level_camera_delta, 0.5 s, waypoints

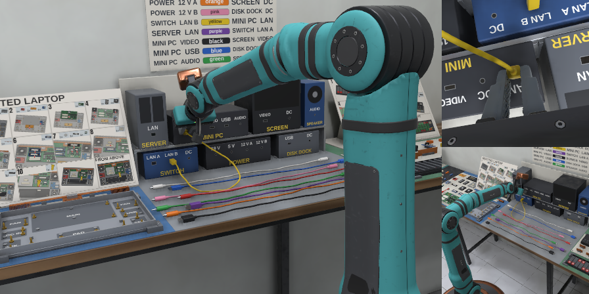R -114 270 1310, -33 56 76, -92 0 -39, 14. Camera 415, -1 24 97, 100 4 0

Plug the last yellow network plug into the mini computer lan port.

R496501510502500501486
